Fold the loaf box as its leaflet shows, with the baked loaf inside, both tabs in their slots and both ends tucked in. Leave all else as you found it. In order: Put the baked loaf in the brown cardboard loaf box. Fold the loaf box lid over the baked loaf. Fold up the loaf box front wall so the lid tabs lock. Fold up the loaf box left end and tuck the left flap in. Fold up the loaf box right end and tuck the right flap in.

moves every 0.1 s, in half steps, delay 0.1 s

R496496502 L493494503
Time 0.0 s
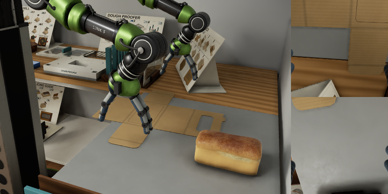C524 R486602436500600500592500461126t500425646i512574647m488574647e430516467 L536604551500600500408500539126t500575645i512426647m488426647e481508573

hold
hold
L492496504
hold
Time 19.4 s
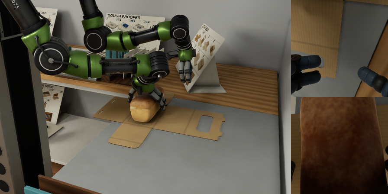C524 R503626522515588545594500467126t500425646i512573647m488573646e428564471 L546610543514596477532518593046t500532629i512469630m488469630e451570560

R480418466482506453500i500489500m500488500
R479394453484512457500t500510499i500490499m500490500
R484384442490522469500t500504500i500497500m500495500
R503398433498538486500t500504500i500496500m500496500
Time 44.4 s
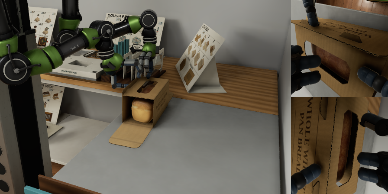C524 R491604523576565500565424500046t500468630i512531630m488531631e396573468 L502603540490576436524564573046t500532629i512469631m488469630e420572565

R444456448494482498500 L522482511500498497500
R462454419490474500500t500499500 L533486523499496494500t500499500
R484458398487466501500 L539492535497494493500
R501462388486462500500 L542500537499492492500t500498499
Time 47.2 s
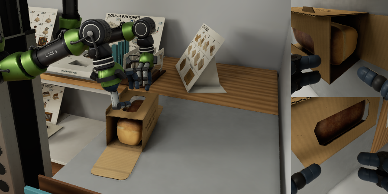C524 R491594465553573542525439575046t500468630i512531630m488531631e385573463 L502608518496575434524564573046t500532630i512469631m488469630e420572569

L530568597520506502500
L525586583527508504500
L521598571531510505500
L517600563533510506500
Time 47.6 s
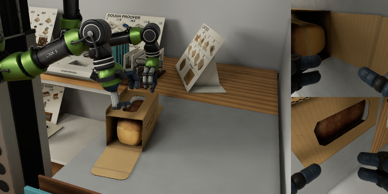C524 R491594465553573542526439575046t500468630i512531630m488531631e385573463 L507619533492582443526557578047t500533629i512469631m488469630e421573567

L511574544527508504500
L506542526516504502500
hold
hold
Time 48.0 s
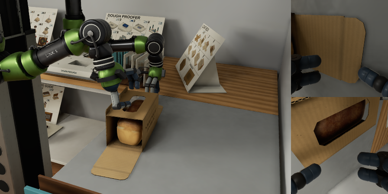C524 R491594465553573542526439575046t500468630i512531630m488531631e385573463 L509630540488588454528548583047t500533629i512469631m488469630e425573566

L497500500
hold
hold
hold
hold
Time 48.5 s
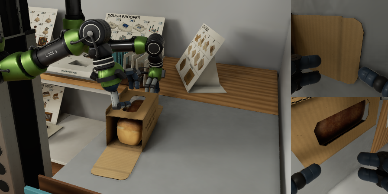C524 R491594465553573542526439575046t500468630i512531630m488531631e385573463 L509631540489588455528547584047t500533629i512469631m488469630e425573566

R499498502
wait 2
R499500502 Li500508504m500506504
Lm500505504
Li500508504m500504504
Li500509503m500499504
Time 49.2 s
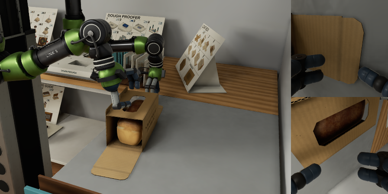C524 R491594465553573542526439575046t500468630i512531630m488531631e385573463 L509631540489588454528547584042t500533629i512474634m488472634e425573566

R497498500 Li500507503m500497504
Li500504504m500496504
Li500499504m500495504
Li500497504m500495504
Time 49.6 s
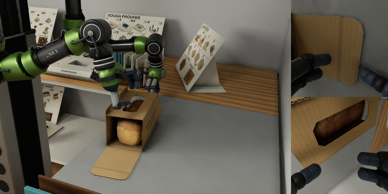C524 R491594465553573542526439575046t500468630i512531630m488531631e385573463 L509631540489588454528547584040t500533629i512481638m488469638e425573566

Li500495504m500494504
Li500495504m500494503
Li500495504m500494503
Li500495504m500494503
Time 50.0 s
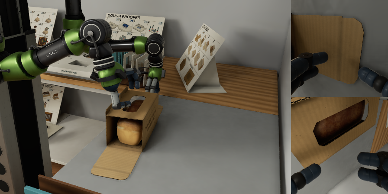C524 R491594465553573542526439575046t500468630i512531630m488531631e385573463 L509631540489588454528547584047t500533629i512475644m488462643e425573566

Lm500494502
Lm500493502
R499502502500498500500 L497500500
R505514503500496500500 L496506502503496500500m500497501
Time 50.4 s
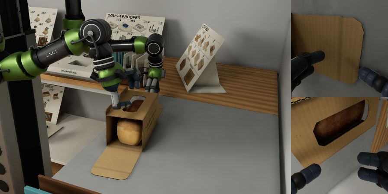C524 R491594465553573542526439575046t500468630i512531630m488531631e385573463 L509631540489588454528547584053t500533629i512471647m488454646e425573566

R513528506500492500500 L492512504507494497500
R517538507501490498500 L489518505510490497500
R519542508501490498500 L488520504512490496500
R513540506 L490522500
